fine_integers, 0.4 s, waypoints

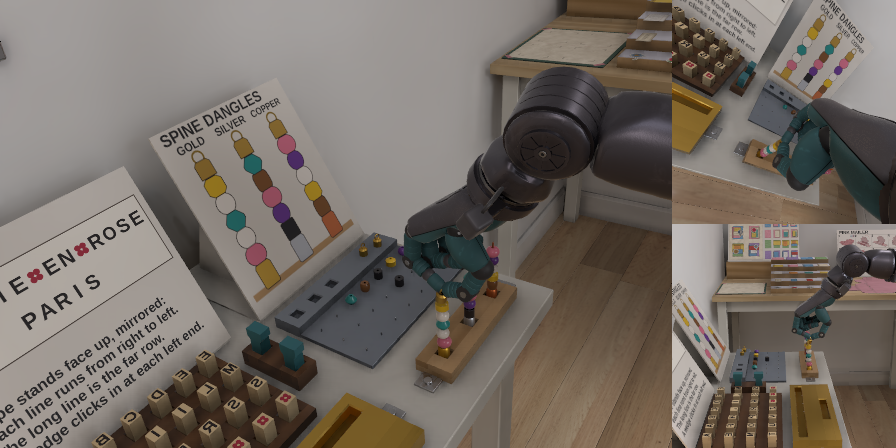R 590 308 894, -6 0 -100, 98 19 -6, 0, tips 19 40 103, 20 52 102, 7 33 74, -8 29 67, -17 31 59. Base. Camera 186 635 1300, 76 -39 -51, -51 -85 -11
59049,30800,89420,-19657,-23871,663,0,1850,3988,10312,2030,5230,10190,655,3313,7413,-821,2890,6681,-1699,3052,5917,0,0,0

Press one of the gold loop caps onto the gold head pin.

59063,30773,88881,-19653,-23865,694,0,1904,4403,10087,2039,5094,10124,655,3318,7431,-873,2899,6524,-1597,3070,6009,3,-6,-2
